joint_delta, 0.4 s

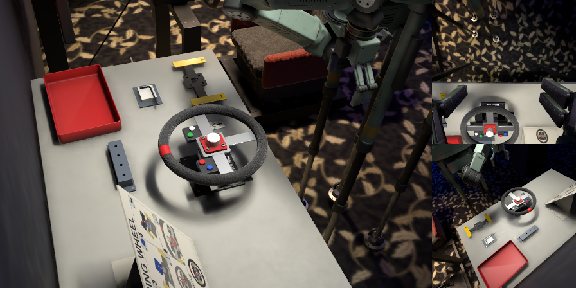R joints 8 117 -50 112 -47 111 -58, 380 273 1125, 1 0 -100, 0 100 0, 120. Torso joints 616. Base. Camera 998 1020 1844, -26 -65 -71, -94 33 4

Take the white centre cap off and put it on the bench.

B584513501
